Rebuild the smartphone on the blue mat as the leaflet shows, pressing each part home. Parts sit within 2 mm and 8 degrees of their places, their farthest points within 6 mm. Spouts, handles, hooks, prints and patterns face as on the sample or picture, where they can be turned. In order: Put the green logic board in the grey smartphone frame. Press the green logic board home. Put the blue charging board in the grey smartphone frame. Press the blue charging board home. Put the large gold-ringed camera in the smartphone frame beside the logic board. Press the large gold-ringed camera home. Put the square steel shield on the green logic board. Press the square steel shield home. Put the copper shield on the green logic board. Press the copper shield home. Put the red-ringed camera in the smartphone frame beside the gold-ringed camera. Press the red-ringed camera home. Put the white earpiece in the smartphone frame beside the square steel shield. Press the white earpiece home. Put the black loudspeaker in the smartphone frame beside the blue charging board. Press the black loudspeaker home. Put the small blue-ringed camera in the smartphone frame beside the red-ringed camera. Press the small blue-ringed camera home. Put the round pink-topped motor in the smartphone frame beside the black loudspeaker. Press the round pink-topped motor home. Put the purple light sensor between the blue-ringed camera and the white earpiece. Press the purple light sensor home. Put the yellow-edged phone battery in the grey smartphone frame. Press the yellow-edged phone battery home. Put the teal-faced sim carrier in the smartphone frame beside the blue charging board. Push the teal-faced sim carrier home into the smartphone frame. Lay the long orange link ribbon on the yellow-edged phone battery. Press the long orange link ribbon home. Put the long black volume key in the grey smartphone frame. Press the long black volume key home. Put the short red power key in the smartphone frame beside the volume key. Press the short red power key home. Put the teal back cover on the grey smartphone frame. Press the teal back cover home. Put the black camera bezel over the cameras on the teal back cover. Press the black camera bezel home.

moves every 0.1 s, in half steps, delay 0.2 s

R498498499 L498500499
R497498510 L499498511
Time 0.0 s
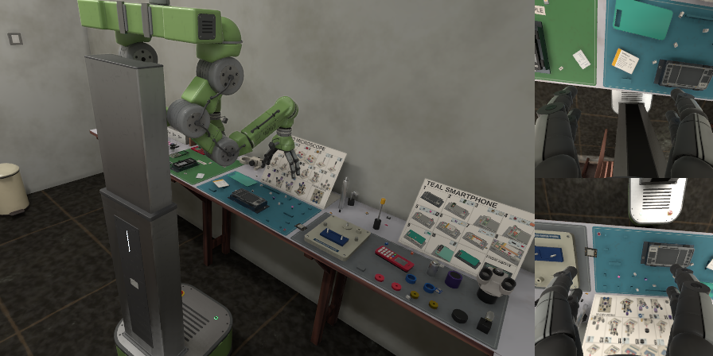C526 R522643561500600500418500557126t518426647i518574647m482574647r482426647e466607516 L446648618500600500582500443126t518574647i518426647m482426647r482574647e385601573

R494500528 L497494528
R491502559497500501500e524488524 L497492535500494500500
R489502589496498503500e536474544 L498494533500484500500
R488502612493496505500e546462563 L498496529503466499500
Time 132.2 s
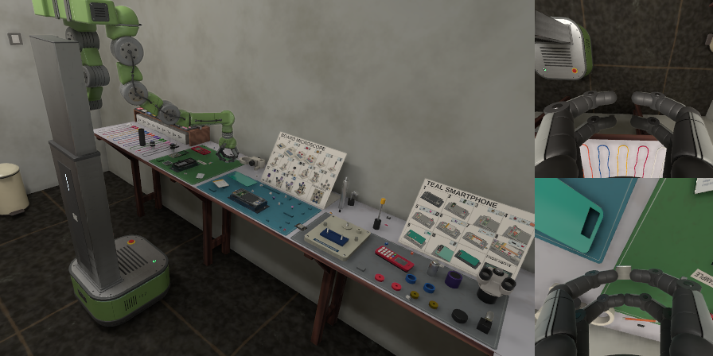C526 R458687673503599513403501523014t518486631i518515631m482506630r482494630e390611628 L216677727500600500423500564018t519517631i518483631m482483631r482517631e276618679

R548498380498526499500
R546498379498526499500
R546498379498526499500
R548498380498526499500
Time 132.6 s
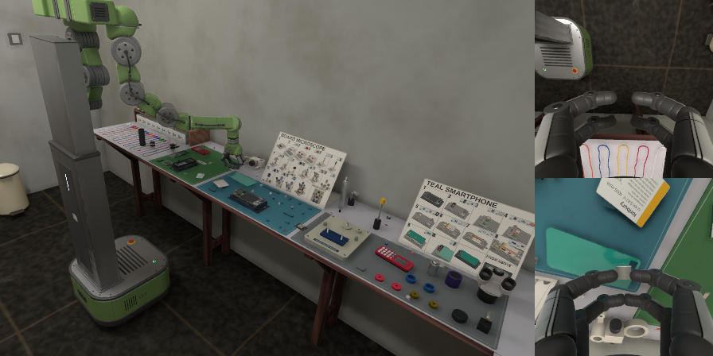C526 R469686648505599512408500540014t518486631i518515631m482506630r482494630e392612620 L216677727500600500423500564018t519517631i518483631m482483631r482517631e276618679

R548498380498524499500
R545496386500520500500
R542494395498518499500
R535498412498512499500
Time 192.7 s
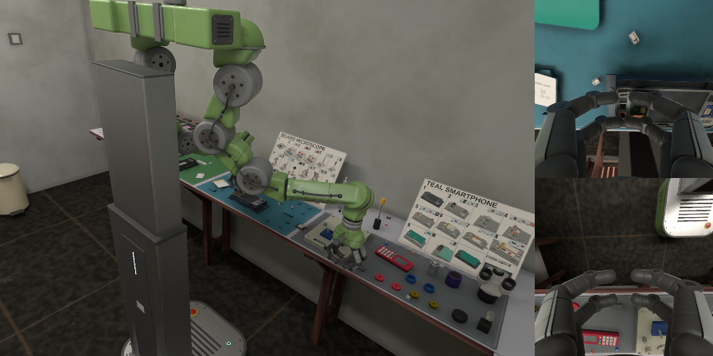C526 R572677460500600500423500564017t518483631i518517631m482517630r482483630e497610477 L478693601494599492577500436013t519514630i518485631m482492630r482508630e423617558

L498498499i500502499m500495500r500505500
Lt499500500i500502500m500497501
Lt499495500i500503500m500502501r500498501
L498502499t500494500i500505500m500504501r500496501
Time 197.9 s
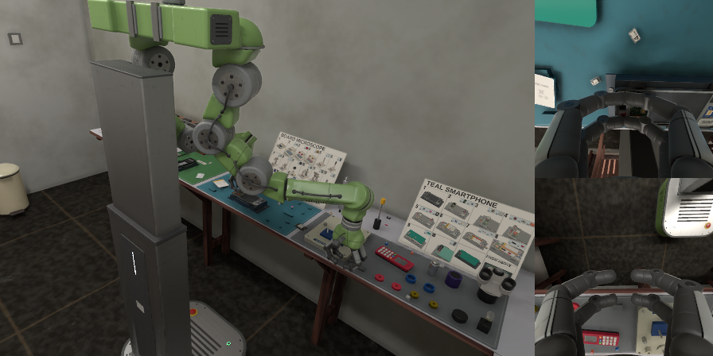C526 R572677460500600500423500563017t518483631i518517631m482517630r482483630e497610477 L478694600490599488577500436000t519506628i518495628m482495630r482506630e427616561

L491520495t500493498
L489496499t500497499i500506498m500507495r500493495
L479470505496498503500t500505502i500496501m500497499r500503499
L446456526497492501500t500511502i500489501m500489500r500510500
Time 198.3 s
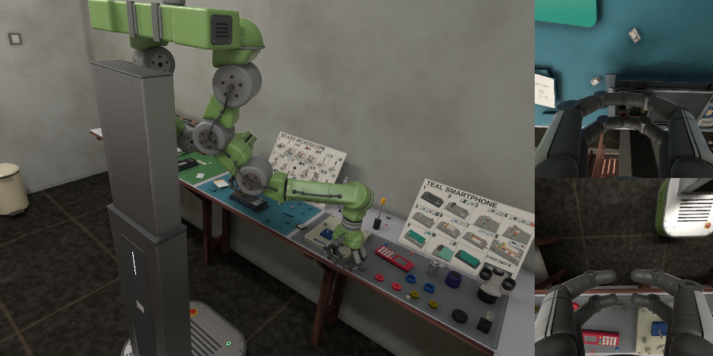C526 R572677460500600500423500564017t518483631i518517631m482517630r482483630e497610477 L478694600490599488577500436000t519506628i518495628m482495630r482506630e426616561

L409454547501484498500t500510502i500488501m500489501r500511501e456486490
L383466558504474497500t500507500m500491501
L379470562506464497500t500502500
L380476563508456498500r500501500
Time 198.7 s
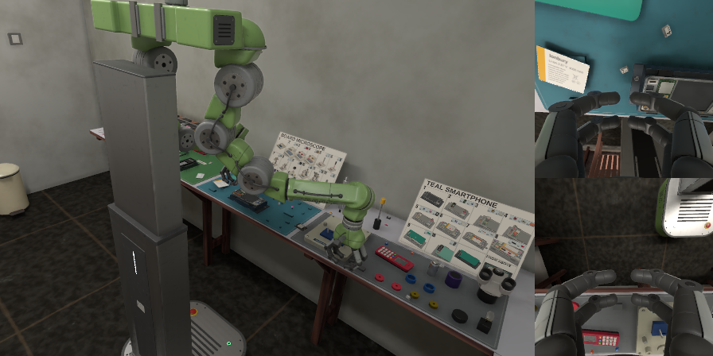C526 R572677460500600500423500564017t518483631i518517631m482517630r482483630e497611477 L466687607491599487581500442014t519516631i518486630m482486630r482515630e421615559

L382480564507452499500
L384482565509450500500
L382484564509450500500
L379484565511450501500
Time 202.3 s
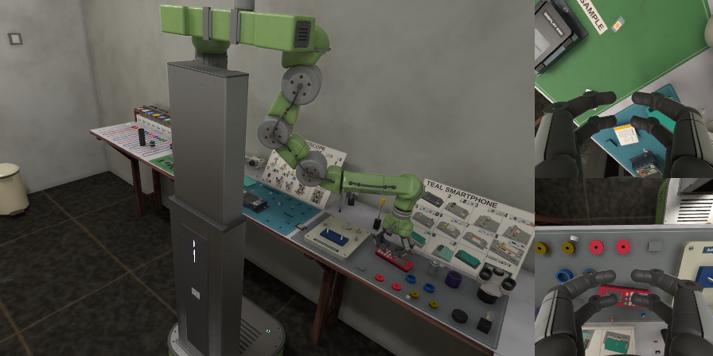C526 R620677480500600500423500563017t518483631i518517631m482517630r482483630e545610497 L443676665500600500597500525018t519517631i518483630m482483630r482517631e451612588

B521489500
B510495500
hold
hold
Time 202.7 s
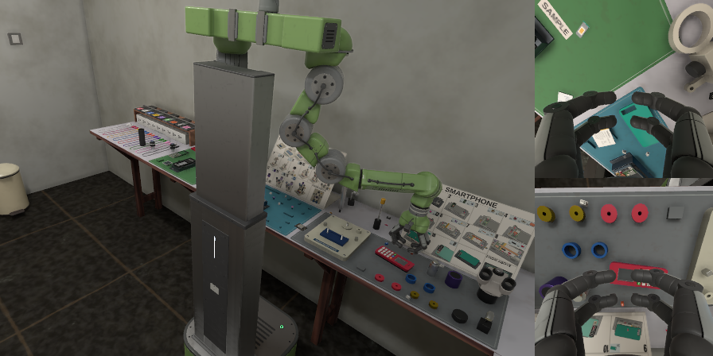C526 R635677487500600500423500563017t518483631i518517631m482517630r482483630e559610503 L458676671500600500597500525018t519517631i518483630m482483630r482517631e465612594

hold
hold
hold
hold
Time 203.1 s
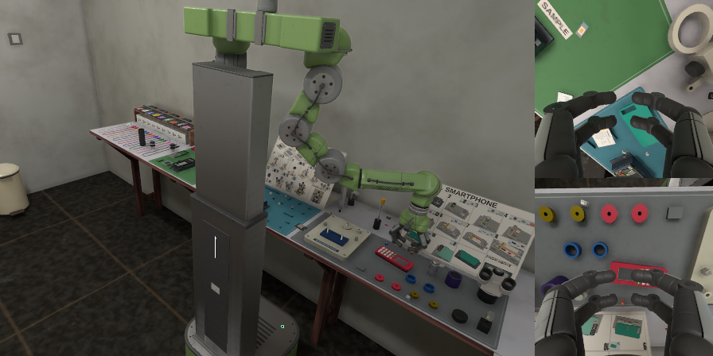C526 R634676486500600500423500563017t518483631i518517631m482517630r482483630e559610503 L457676671500600500597500525018t519517631i518483630m482483630r482517631e465612594

hold
hold
hold
hold
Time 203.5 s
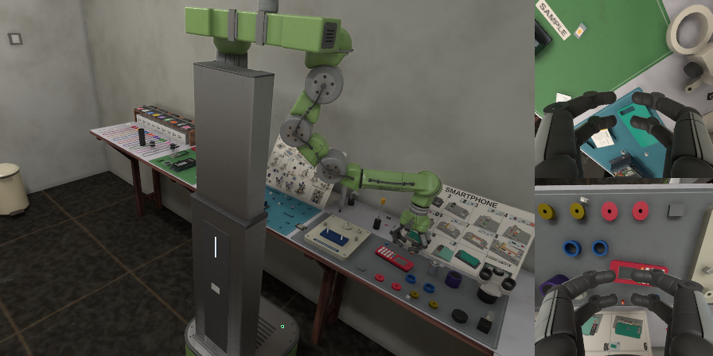C526 R635677487500600500423500563017t518483631i518517631m482517630r482483630e559610503 L458677671500600500597500525018t519517631i518483630m482483630r482517631e466612595

R504490518t500497500i500503500m500503500r500497500
R510484541
R518474568500498500500
R522466591500496500500
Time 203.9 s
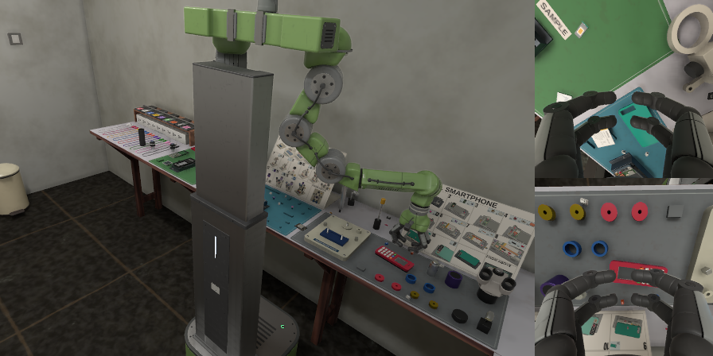C526 R635676488500600500423500563018t518483631i518517631m482517630r482483630e559610503 L458676671500600500597500525018t519517631i518483630m482483630r482517631e466612595

R528452605500494500500
R527444612502494501500
R524442612502494501500
R520444617503492499500
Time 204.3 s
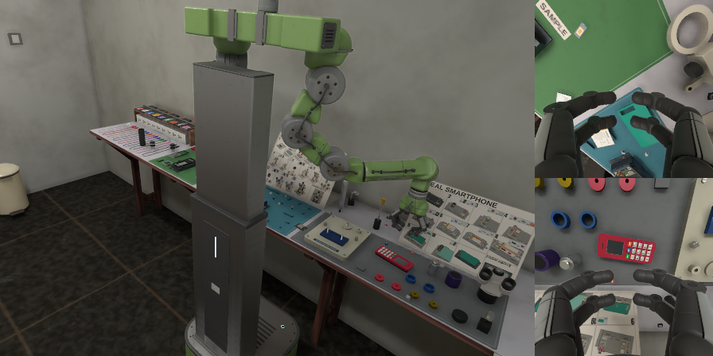C526 R639669505500600499421501561023t518480631i518520631m482520631r482480631e562609507 L458676671500600500597500525018t519517631i518483630m482483630r482517631e466612595

R515454621503492499500
R509462625503492499500
R504476624502490501500
R502488624502490501500
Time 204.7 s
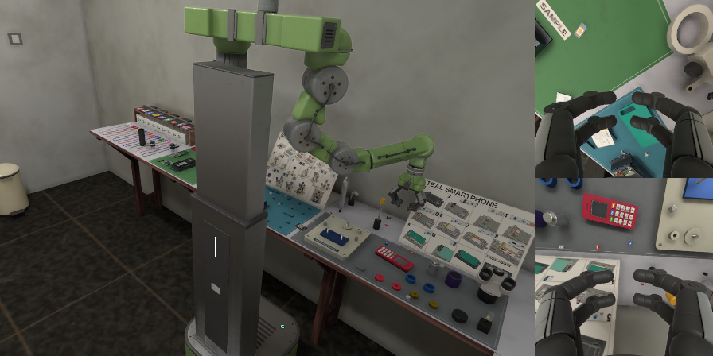C526 R643658530500600500418500557023t518480631i518520631m482520631r482480631e569605512 L458676671500600500597500525018t519517631i518483630m482483630r482517631e466612595

R510508609502492501500
R518528589503494499500
R521558563503496499500
R518580543503496499500
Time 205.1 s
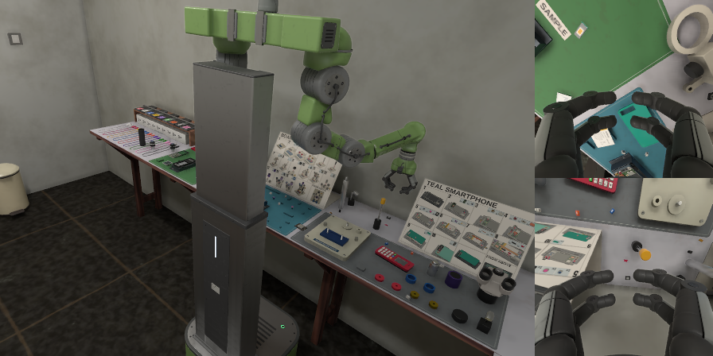C526 R644656555500600499415500552023t518480631i518520631m482520631r482480631e576603522 L458677671500600500597500525018t519517631i518483630m482483630r482517631e466612595

R511592522501496498500
R506592510501496498500
R502576501
R501558498
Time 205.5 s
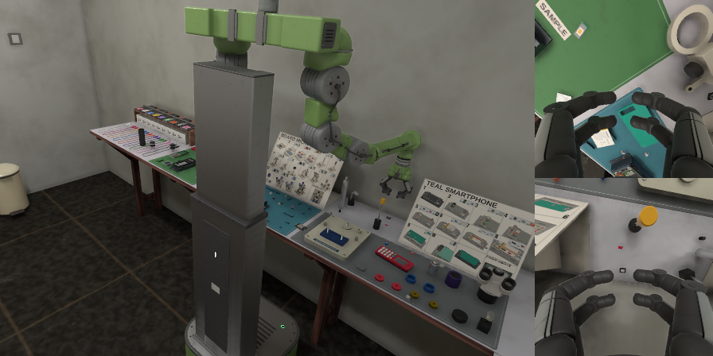C526 R648670566499600499413500549023t518480631i518520631m482520631r482480631e581605528 L458677671500600500597500525018t519517631i518483630m482483630r482517631e466612594

R500536496
R500520496
R499508497
R499504497
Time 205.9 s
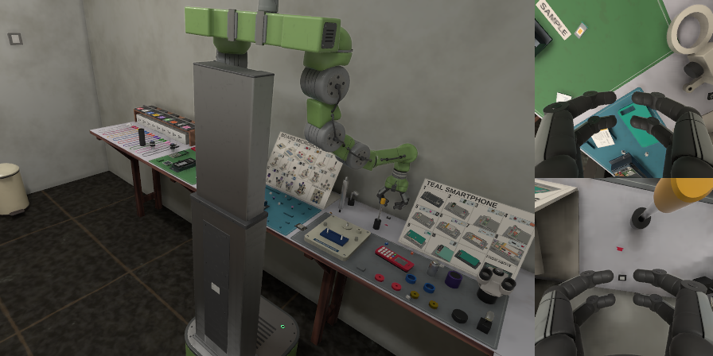C526 R648683566500600499413500549023t518480631i518520631m482520631r482480631e582608529 L458676671500600500597500525018t519517631i518483630m482483630r482517631e466612594

R499502497
R499502497
hold
hold
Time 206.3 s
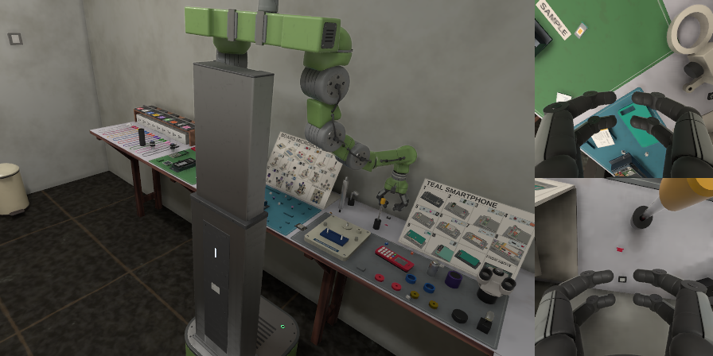C526 R649684566500600500413500549023t518480631i518520631m482520631r482480631e582608529 L458676671500600500597500525018t519517631i518483630m482483630r482517631e466612594

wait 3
R499498497
hold
hold
R500508500
R502522501
R504534502
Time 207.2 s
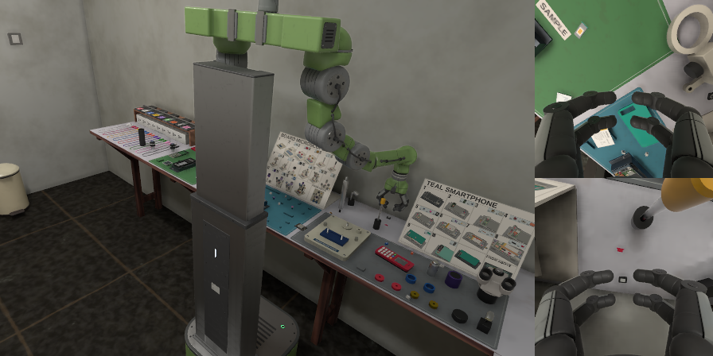C526 R649685566500600500413500549023t518480631i518520631m482520631r482480631e582608528 L458676671500600500597500525018t519517631i518483630m482483630r482517631e466612594

R504540505
R504542505
R504542505
R504540502
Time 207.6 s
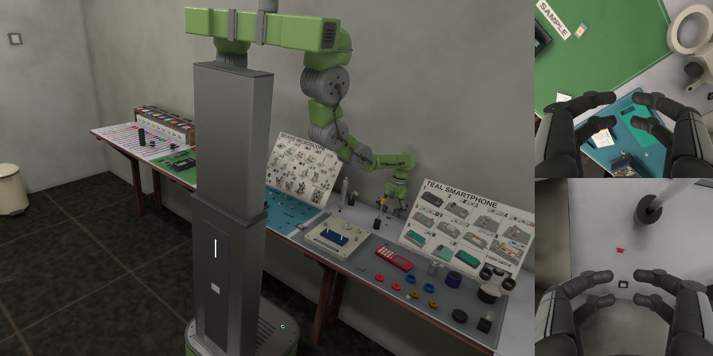C526 R650692567500600500413500549023t518480631i518520631m482520631r482480631e585609530 L458676671500600500597500525018t519517631i518483630m482483630r482517631e466612594

R502534501503500499500
R500526500
R500516500
R500508500
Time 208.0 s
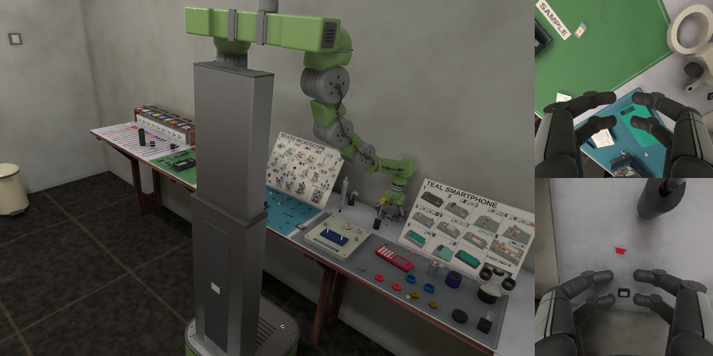C526 R650700568500600500413500549023t518480631i518520631m482520631r482480631e588608532 L458677671500600500597500525018t519517631i518483630m482483630r482517631e466612594

hold
hold
hold
Rt500507500i500495500m500495500r500505500
R497500496
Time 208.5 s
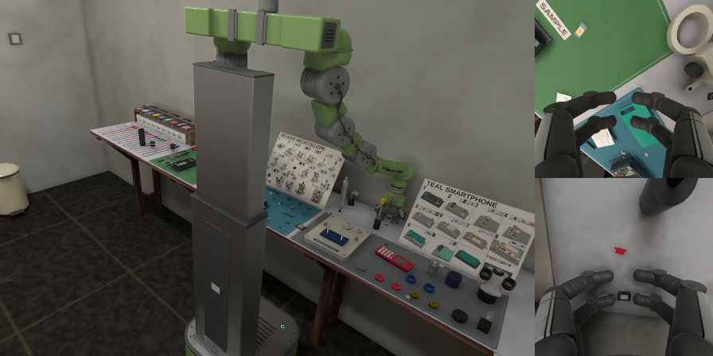C526 R651702568500600501413500549023t518480631i518520631m482520631r482480631e589608533 L458677671500600500597500525018t519517631i518483630m482483630r482517631e466612594

Ri500495500m500495500r500505500
Rt500503500i500495500m500495500r500505500
Rt500502500i500495500m500498500r500505500
Rt500502500i500495500m500500499r500500499
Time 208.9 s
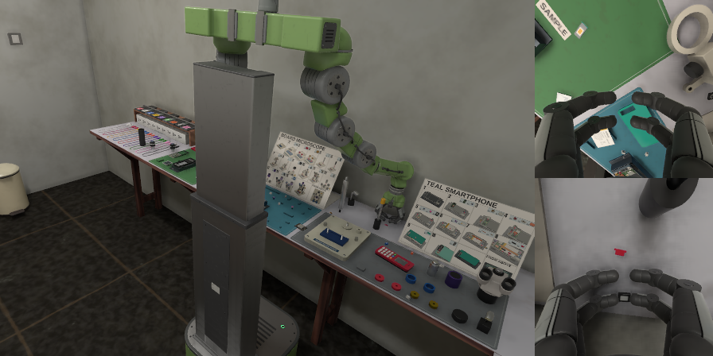C526 R651702568500600501413500549012t518487631i518515631m482515631r482485631e589608532 L458676671500600500597500525018t519517631i518483630m482483630r482517631e466612594

Rt500503500i500495500m500500499r500500499
Rt500504500i500495500
Ri500495500
Rt500504500i500495500
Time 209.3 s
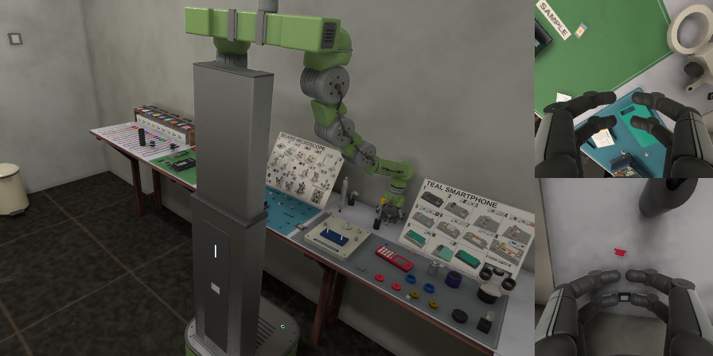C526 R650702568500600501413500549003t518490631i518509631m482515630r482485630e589608532 L458677671500600500597500525018t519517631i518483630m482483630r482517631e466612594

Rt500504500i500497500
Rt500502499i500499499
Rt500500498i500496497m500497499r500503499
hold
Rt500501499i500495498m500496499r500504499
Rt500502499
hold
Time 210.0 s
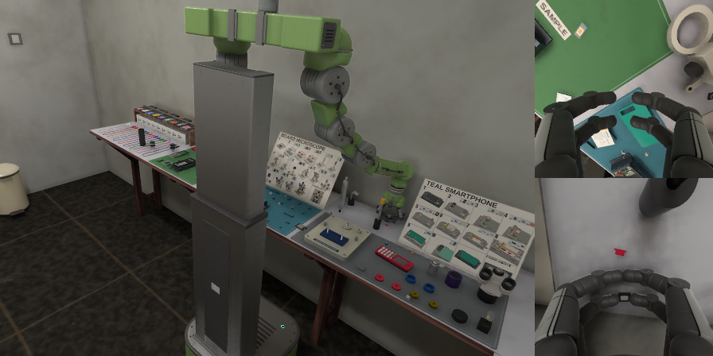C526 R650702568500600501413500549000t518492630i518505630m482515630r482485630e589608532 L458676671500600500597500525018t519517631i518483630m482483630r482517631e466612594

hold
R499492497
R499484497i500497498
R500478500
R498472499
R499458497500498500500
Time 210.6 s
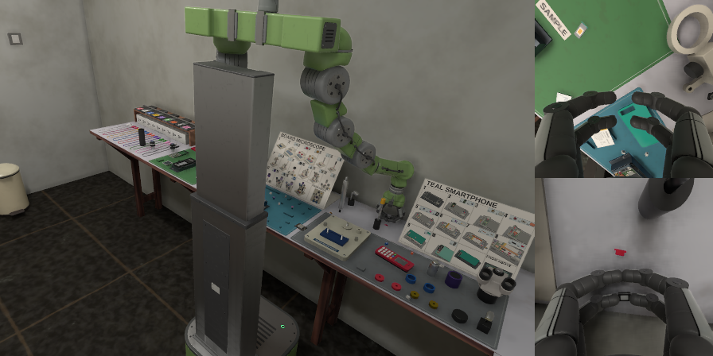C526 R651701568500600501413500549000t518492630i518505631m482515631r482486631e588608532 L458677671500600500597500525018t519517631i518483630m482483630r482517631e466612594

R497440496500492500500t500501499e486492492
R495412493500482500500
R490392488500472500500i500498498
R484382478500464500500
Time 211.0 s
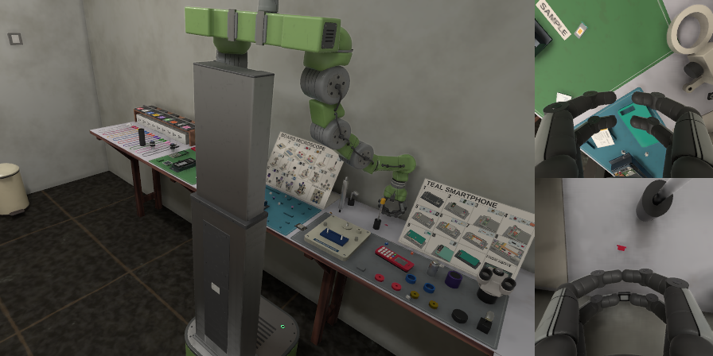C526 R651692568500600501412500547000t518492630i518505631m482515631r482486631e586608530 L458676671500600500597500525018t519517631i518483630m482483630r482517631e466612594

R475388466499460502500
R470402446499456502500
R471420426499454502500
R480446406499452502500
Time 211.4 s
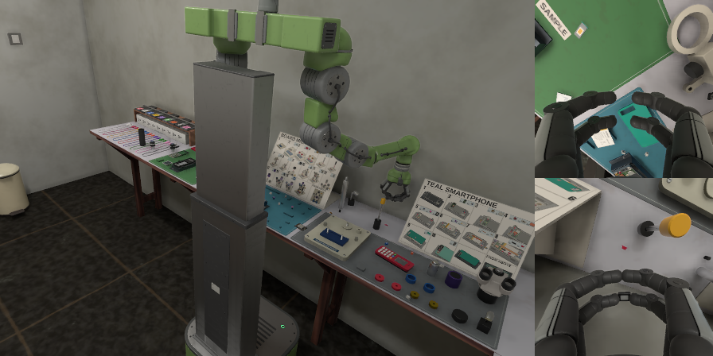C526 R647670564501600501403501525000t518492630i518505630m482515631r482486631e579605526 L458677671500600500597500525018t519517631i518483630m482483630r482517631e466613594

R492470392499452502500
R494504384497452501500
R491532384497452501500
R483560391497454501500
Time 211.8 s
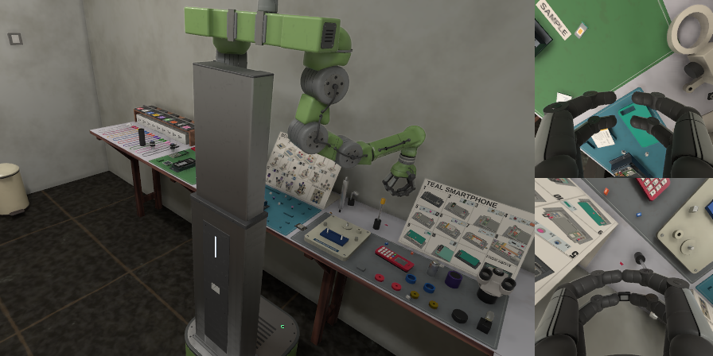C526 R643658546501600502400501493000t518492630i518505630m482515631r482486631e572603517 L458677671500600500597500525018t519517631i518483630m482483630r482517631e466613595

R477572397499456502500e465514472
R474574409500464500500
R477564424498472499500
R481552442498484499500
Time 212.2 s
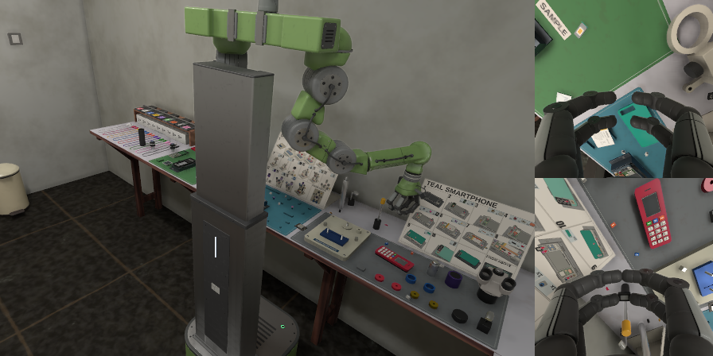C526 R641668524499600501408500461000t518492630i518505630m482515631r482486631e565605510 L458676671500600500597500525018t519517631i518483630m482483630r482517631e466612595

R484538458498490499500
R491520475
hold
hold
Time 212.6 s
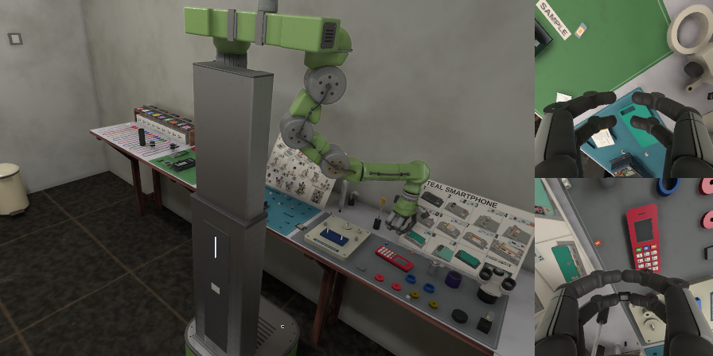C526 R637679511499600501414500448000t518492630i518505630m482515631r482486631e561608507 L458676671500600500597500525018t519517631i518483630m482483630r482517631e466612595

hold
B500501500
B500505500
R498500499 B499512500
B499519500
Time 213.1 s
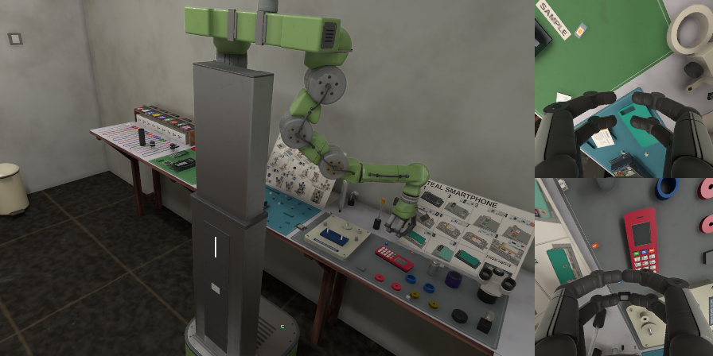C526 R636680510500600500415500448000t518492630i518505630m482515631r482486631e560608507 L458676671500600500597500525018t519517631i518483630m482483630r482517631e466612595

B498526500
B498532500
B497538499
B497543499
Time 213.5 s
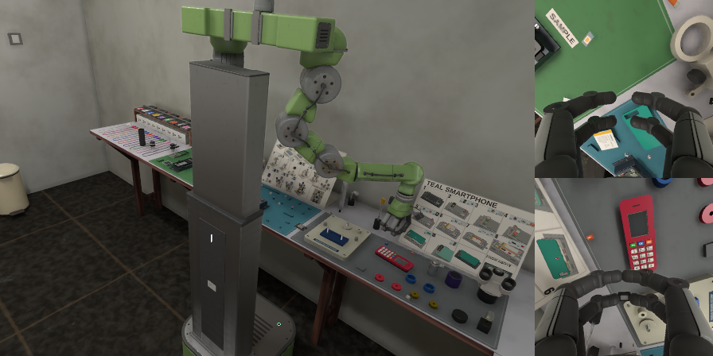C526 R632680514499600500415500448000t518492630i518505630m482515631r482486631e554608511 L453676675500600500597500525018t519517631i518483630m482483630r482517631e460612599

B497549499
B497553500
B496557500
B495560500
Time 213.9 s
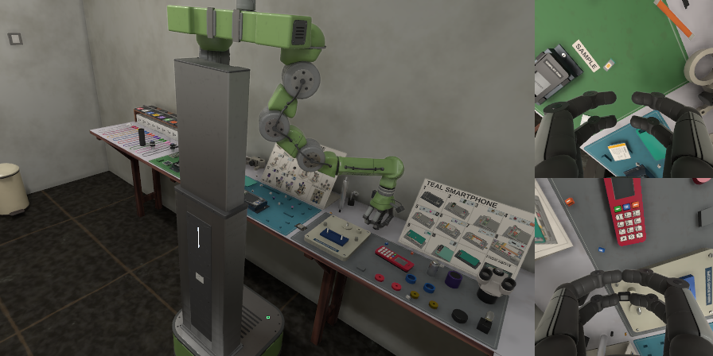C526 R617680524500600500415500448000t518492630i518505630m482515631r482486631e540608521 L439676685500600500597500524018t519517631i518483630m482483630r482517631e446612609

B495564499
B496566499
R498498499 B496568499
B495569500
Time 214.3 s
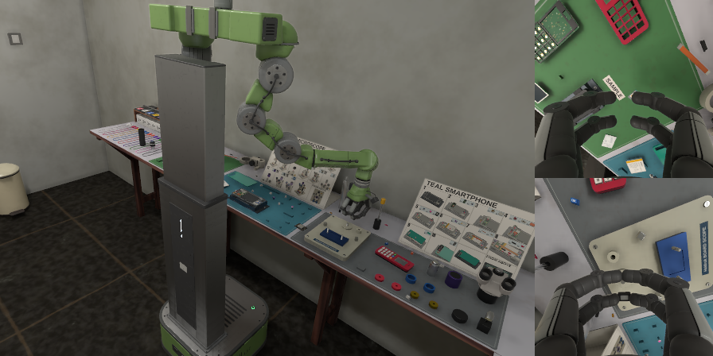C526 R597680538500600500415500448000t518492630i518505630m482515631r482486631e521608536 L419676700500600500597500524018t519517631i518483630m482483630r482517631e426612623

B495570500
B495570500
B496569499
B495568499
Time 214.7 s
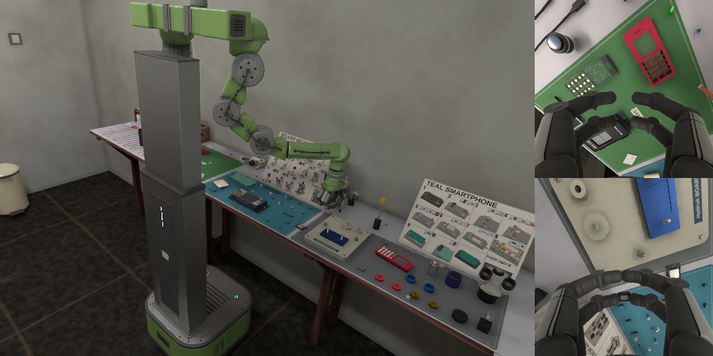C526 R574680555500600500415500448000t518492630i518505630m482515631r482486631e498608552 L396677717500600500597500524018t519517631i518483630m482483630r482517631e403612640

B496566499
B496563500
B496559500
B496556500
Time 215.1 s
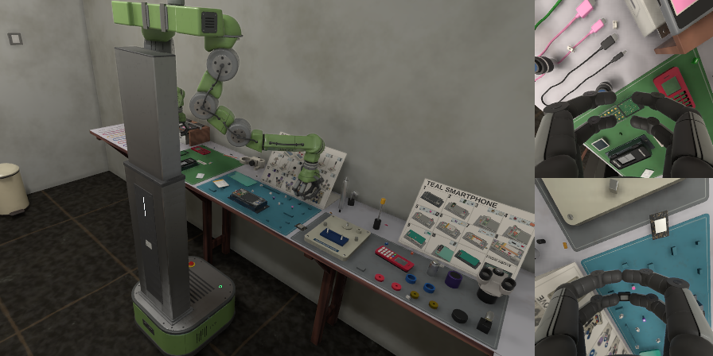C526 R551680571500600500414500448000t518492630i518505630m482515631r482486631e475608569 L373677733500600500597500524018t519517631i518483630m482483630r482517631e381612657

B496552499
B497547499
B497542499
B498536500
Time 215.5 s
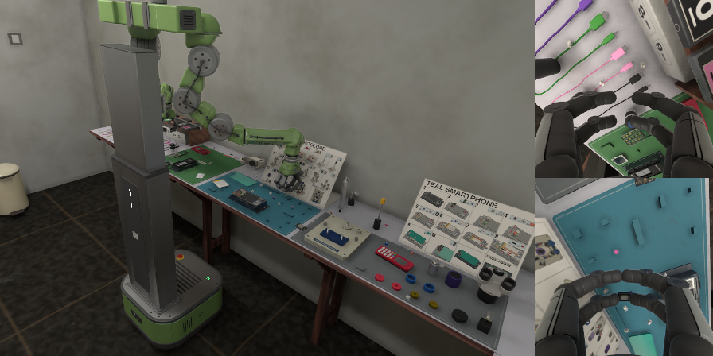C526 R532680585500600500414500448000t518492630i518505630m482515631r482486631e456608583 L355677747500600500597500524018t519517631i518483630m482483630r482517631e362612671

B498530500
B498523500
B499517500
B499510500
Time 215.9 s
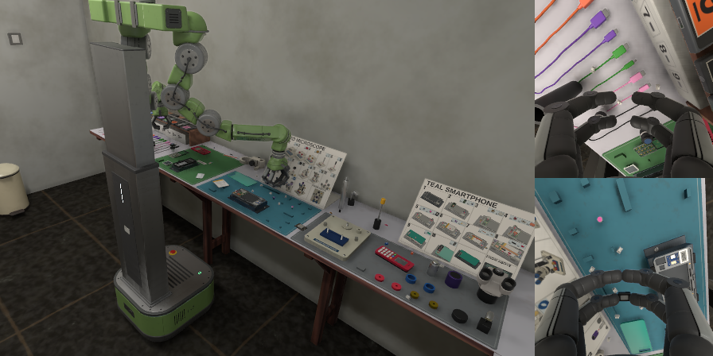C526 R520680594500600500414500448000t518492630i518505630m482515631r482486631e444608592 L342677757500600500597500524018t519517631i518483630m482483630r482517631e350612680

hold
hold
hold
hold
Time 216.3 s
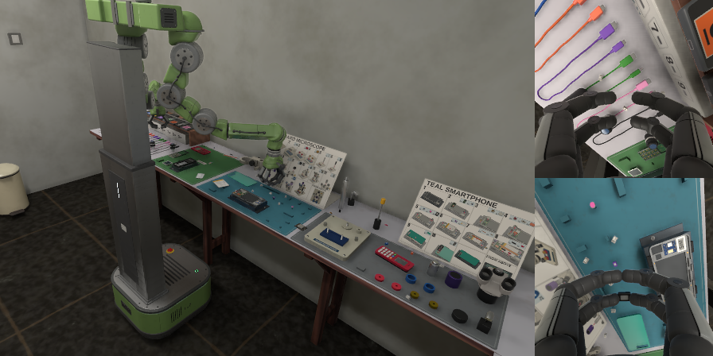C526 R516680597500600500414500449000t518492630i518505630m482515631r482486631e440608594 L338677759500600500597500524018t519517631i518483630m482483630r482517631e346612682

hold
hold
R492498485
R489504469500498500500
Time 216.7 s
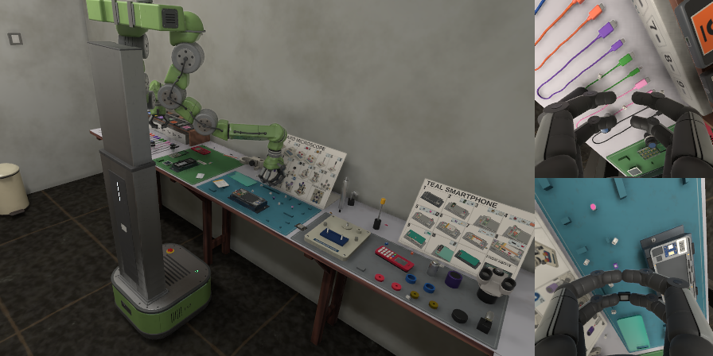C526 R516680597500600500414500449000t518492630i518505630m482515631r482486631e440608594 L339676759500600500597500524018t519517631i518483630m482483630r482517631e346612682

R484516449500484500500
R482526436500466500500
R481530433500458500500
R483532443500458500500
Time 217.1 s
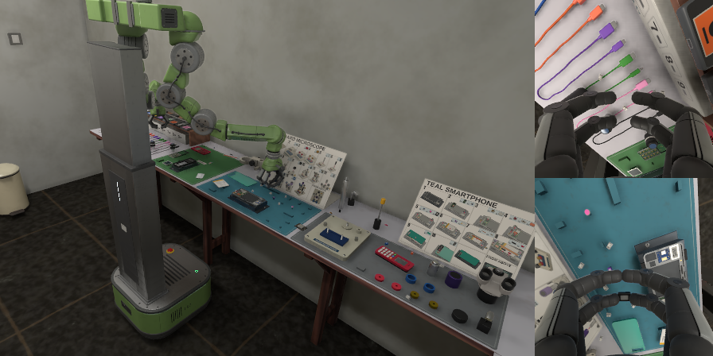C526 R514681591500600500416500445000t518492630i518505630m482515631r482486631e438609593 L339677759500600500597500524018t519517631i518483630m482483630r482517631e346612682

R486532458500470500500
R491530475500486500500
R496522486498496499500
R498516495
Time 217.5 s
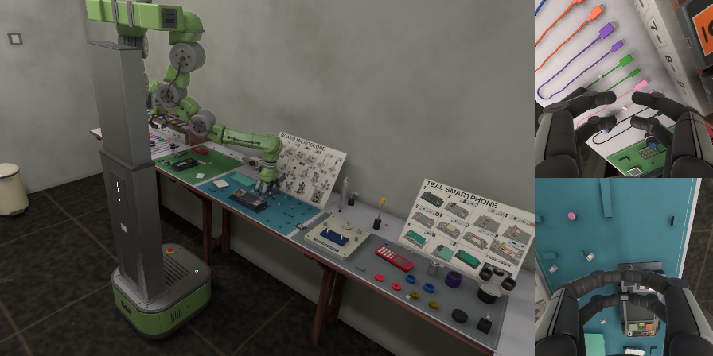C526 R511688580499600501434500425000t518492630i518505630m482515631r482486631e437610592 L339676759500600500597500524018t519517631i518483630m482483630r482517631e346612683

R499508497
R498504499
R498502499
hold
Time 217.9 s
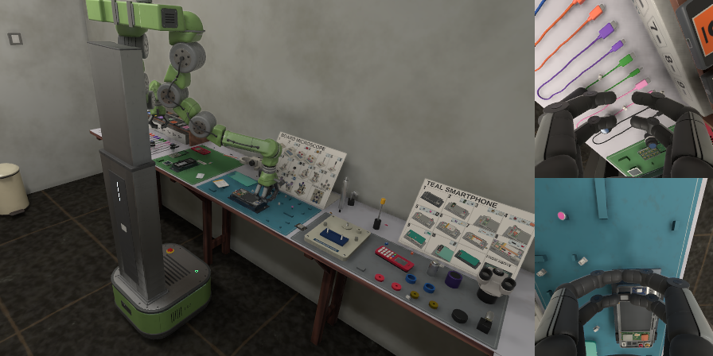C526 R511692578499600500436500423000t518492630i518505630m482515631r482486631e437611591 L339676759500600500597500524018t519517631i518483630m482483630r482517631e346612683

hold
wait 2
R501502498
R502506496500498500500
R500508496
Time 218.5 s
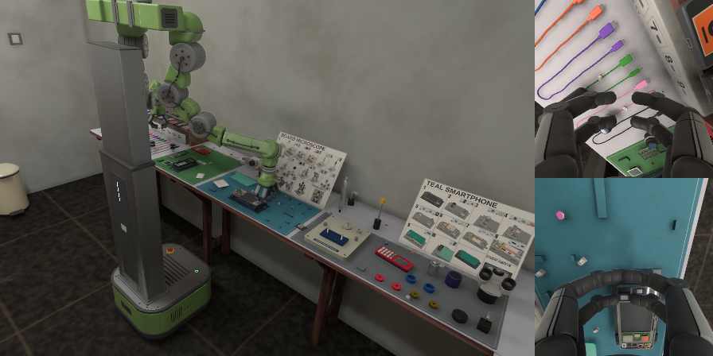C526 R511692578500600500436500423000t518492630i518505630m482515631r482486631e437611591 L339676759500600500597500524018t519517631i518483630m482483630r482517631e346612683

R499510497
R498508499
hold
hold
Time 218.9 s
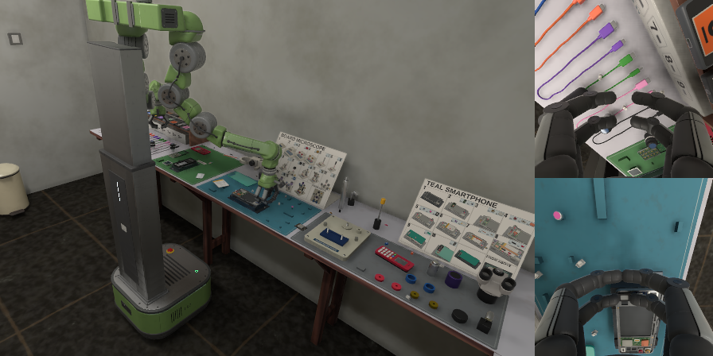C526 R511694578499600500436499423000t518492630i518505630m482515631r482486631e438611591 L339676759500600500597500524018t519517631i518483630m482483630r482517631e346612683

R499500497
hold
hold
R498500499
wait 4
R498502499
hold
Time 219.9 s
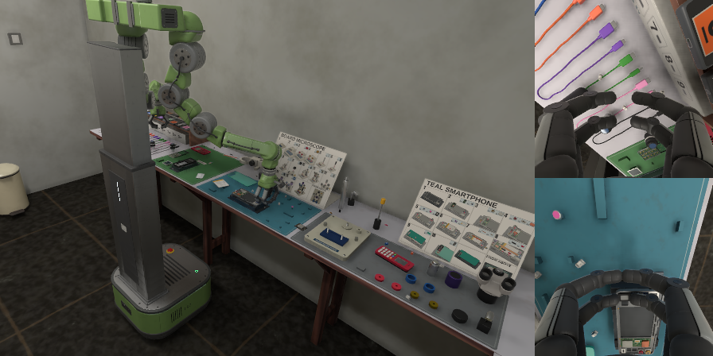C526 R511694578500600500436500423000t518492630i518505630m482515631r482486631e438611591 L339676759500600500597500524018t519517631i518483630m482483630r482517631e346612683

hold
hold
R499504497t500499500i500502500m500497499r500502499
R499502497t500494500i500508500m500500499r500499500
